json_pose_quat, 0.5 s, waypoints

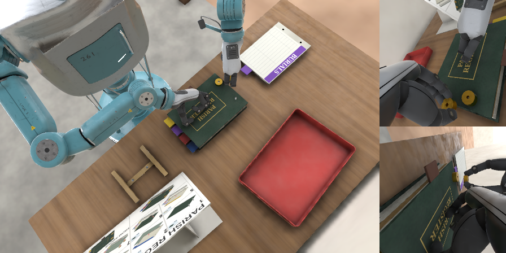R 503 126 859, 58 5 -81, -8 100 0, 29, tips 14 16 107, 16 78 107, 6 44 75. L 472 274 895, 1 0 -100, -84 54 -1, 16, tips 15 -30 124, 24 -60 125, 7 -61 126. Base. Camera 806 -39 1711, -32 13 -94, 61 79 -10
{"right": {"position": [0.503, 0.126, 0.859], "rotation": [0.306, -0.037, 0.951, 0.014], "gripper": 0.029, "thumb": [0.014, 0.016, 0.107], "index": [0.016, 0.078, 0.107], "middle": [0.006, 0.044, 0.075]}, "left": {"position": [0.472, 0.274, 0.895], "rotation": [0.002, -0.479, 0.878, -0.003], "gripper": 0.016, "thumb": [0.015, -0.030, 0.124], "index": [0.024, -0.060, 0.125], "middle": [0.007, -0.061, 0.126]}, "base": [0.000, 0.000, 0.000]}

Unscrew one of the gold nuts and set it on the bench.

{"right": {"position": [0.504, 0.126, 0.852], "rotation": [0.304, -0.036, 0.952, 0.012], "gripper": 0.032, "thumb": [0.017, 0.014, 0.108], "index": [0.016, 0.080, 0.108], "middle": [0.006, 0.044, 0.074]}, "left": {"position": [0.427, 0.291, 0.893], "rotation": [0.001, -0.307, 0.952, -0.001], "gripper": 0.001, "thumb": [0.017, -0.049, 0.118], "index": [0.022, -0.050, 0.122], "middle": [0.006, -0.051, 0.121]}}
